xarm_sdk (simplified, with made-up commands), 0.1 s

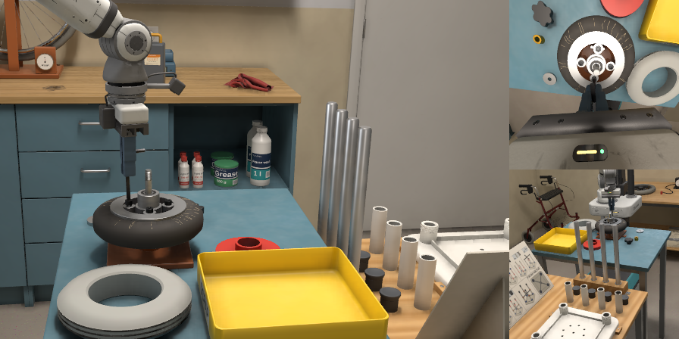R 512 235 165, 0 0 -100, 23 -97 0, 5. Base. Camera 511 -932 534, 18 94 -30, 98 -18 4
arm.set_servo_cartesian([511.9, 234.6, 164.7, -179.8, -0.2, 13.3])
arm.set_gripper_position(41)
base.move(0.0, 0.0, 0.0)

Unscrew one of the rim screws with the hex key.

arm.set_servo_cartesian([512.0, 234.6, 171.5, -179.8, -0.2, 2.3])
arm.set_gripper_position(0)
